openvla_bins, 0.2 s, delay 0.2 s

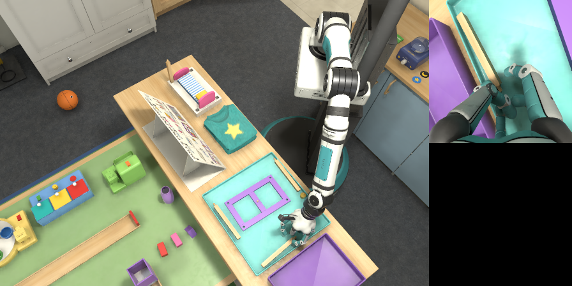R 306 371 1485, -29 70 65, 67 -33 66, 39, tips 0 28 98, 23 -7 147, 16 22 108, -16 22 108, -23 -8 147. Base. Camera 1518, -3 -48 -87

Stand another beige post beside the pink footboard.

131 129 126 128 130 132 62 128 128 130 128 128 128 128 128 128 128 128 128 128 128 128 128 128 128
